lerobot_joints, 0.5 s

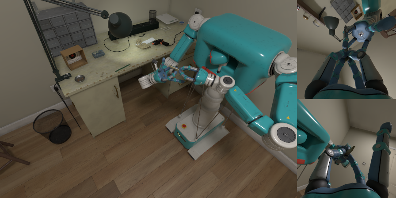R joints 37 6 -9 76 145 -92 33, 410 -64 1014, -46 63 63, 73 67 -14, 12, tips 0 -13 123, 91 0 113, 0 13 123, -94 0 110. L joints 62 45 -65 136 -10 -40 85, 395 -37 1024, 50 -87 3, -7 -8 -99, 4, tips 0 9 123, 5 0 123, 0 -8 123, -6 0 123. Torso joints 355. Camera 881 372 1540, -37 -52 -77, -82 57 1
{"right_j1.pos": 36.8, "right_j2.pos": 5.8, "right_j3.pos": -9.2, "right_j4.pos": 76.4, "right_j5.pos": 144.7, "right_j6.pos": -92.5, "right_j7.pos": 33.4, "right_grip.pos": 10, "right_thumb_x.pos": 0.0, "right_thumb_y.pos": -12.9, "right_thumb_z.pos": 122.7, "right_index_x.pos": 91.2, "right_index_y.pos": 0.0, "right_index_z.pos": 112.9, "right_middle_x.pos": 0.0, "right_middle_y.pos": 12.9, "right_middle_z.pos": 123.1, "right_ring_x.pos": -94.1, "right_ring_y.pos": 0.0, "right_ring_z.pos": 110.5, "left_j1.pos": 62.0, "left_j2.pos": 45.2, "left_j3.pos": -64.9, "left_j4.pos": 136.5, "left_j5.pos": -9.6, "left_j6.pos": -39.7, "left_j7.pos": 84.6, "left_grip.pos": 3, "left_thumb_x.pos": 0.0, "left_thumb_y.pos": 9.3, "left_thumb_z.pos": 123.3, "left_index_x.pos": 5.4, "left_index_y.pos": 0.0, "left_index_z.pos": 122.6, "left_middle_x.pos": 0.0, "left_middle_y.pos": -8.3, "left_middle_z.pos": 123.3, "left_ring_x.pos": -5.5, "left_ring_y.pos": 0.0, "left_ring_z.pos": 122.9, "t1.pos": 355.1}

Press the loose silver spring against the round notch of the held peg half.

{"right_j1.pos": 36.7, "right_j2.pos": 5.7, "right_j3.pos": -9.1, "right_j4.pos": 76.4, "right_j5.pos": 144.8, "right_j6.pos": -92.5, "right_j7.pos": 33.3, "right_grip.pos": 3, "right_thumb_x.pos": 0.0, "right_thumb_y.pos": -8.9, "right_thumb_z.pos": 122.7, "right_index_x.pos": 96.2, "right_index_y.pos": 0.0, "right_index_z.pos": 107.9, "right_middle_x.pos": 0.0, "right_middle_y.pos": 7.9, "right_middle_z.pos": 123.1, "right_ring_x.pos": -96.2, "right_ring_y.pos": 0.0, "right_ring_z.pos": 108.4, "left_j1.pos": 62.0, "left_j2.pos": 45.2, "left_j3.pos": -64.9, "left_j4.pos": 136.5, "left_j5.pos": -9.6, "left_j6.pos": -39.7, "left_j7.pos": 84.7, "left_grip.pos": 0, "left_thumb_x.pos": 2.0, "left_thumb_y.pos": -9.6, "left_thumb_z.pos": 110.5, "left_index_x.pos": -11.9, "left_index_y.pos": 0.0, "left_index_z.pos": 111.5, "left_middle_x.pos": 5.0, "left_middle_y.pos": 16.9, "left_middle_z.pos": 105.2, "left_ring_x.pos": 5.4, "left_ring_y.pos": 3.0, "left_ring_z.pos": 117.3, "t1.pos": 355.2}
